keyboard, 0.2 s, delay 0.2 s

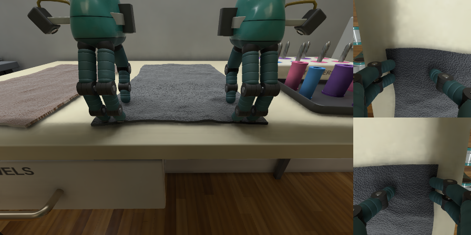R 103 108 235, 1 100 0, 1 0 -100, 50, tips 0 -34 146, 12 33 146, -12 33 146. L -96 105 231, 1 100 -1, 0 1 100, 50, tips 0 34 145, 12 -33 147, -12 -33 147. Base. Head 0 30. Camera 928, 0 50 87, 100 0 0

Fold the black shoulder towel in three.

R> f2 L> f3
